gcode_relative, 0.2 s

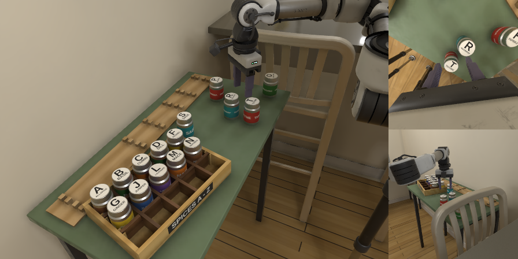R 589 -137 130, 1 -1 -100, 79 -61 1, 58. Base. Camera 297 578 585, 44 -65 -62, -86 -51 -7

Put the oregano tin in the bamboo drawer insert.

G91 G1 X-6.7 Y-45.2 Z0.2 A0.3 B0.4 C3.5 S58.4
